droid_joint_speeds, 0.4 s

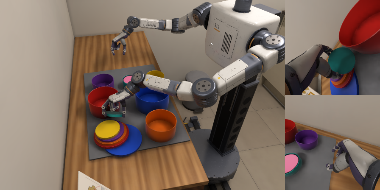R joints -18 54 32 99 70 -61 18, 466 -540 152, 17 37 -91, 92 -39 1, 32, tips 15 14 124, 15 80 125, 6 44 74, -10 40 66, -22 39 60. L joints 68 0 -88 62 16 -64 53, 697 -67 106, 33 28 -90, -90 38 -21, 80, tips 15 1 125, 24 -99 126, 6 -89 125, -10 -43 56, -22 -42 51. Torso joints 766. Base. Camera 952 745 935, -35 -68 -64, -89 46 -1

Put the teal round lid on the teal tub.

[0.34, 0.09, -0.46, 0.05, -0.07, 0.04, 0.15, 0.66, 0.000, 0.000, 0.000, 0.000, 0.000, 0.000, 0.000, 0.000, 0.000, 0.000, 0.000, 0.000, 0.000, 0.000, 0.000, 0.01, 0.13, 0.29, -0.11, 0.55, 0.20, -0.28, 0.32, 0.002, 0.007, 0.000, 0.002, -0.005, -0.001, 0.000, -0.003, 0.001, 0.000, 0.000, 0.000, 0.000, 0.000, 0.000, 0.000, 0.000, 0.000, 0.000]
